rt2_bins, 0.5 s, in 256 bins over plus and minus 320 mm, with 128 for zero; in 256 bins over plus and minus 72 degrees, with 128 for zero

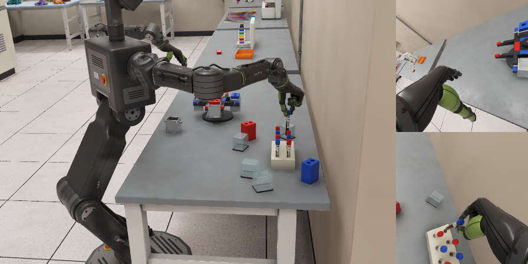R 478 -473 1015, 0 0 -100, 100 4 0, 2, tips 15 35 124, 16 61 125, 6 44 66, -10 41 58, -21 41 52. L 421 273 1048, 0 0 -100, -100 0 0, 96, tips 15 12 123, 21 -106 124, 4 -106 125, -13 -107 122, -28 -104 102. Base. Camera -639 -1641 1606, 48 79 -38, 84 -54 -5

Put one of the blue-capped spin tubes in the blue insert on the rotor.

0 136 171 154 128 128 114 255 128 128 128 128 128 128 128 128 127 128 128 128 128 128 128 128 128 128 128 128 128 0 128 128 128 128 128 128 128 128 128 128 128 128 128 128 128 128 128 128
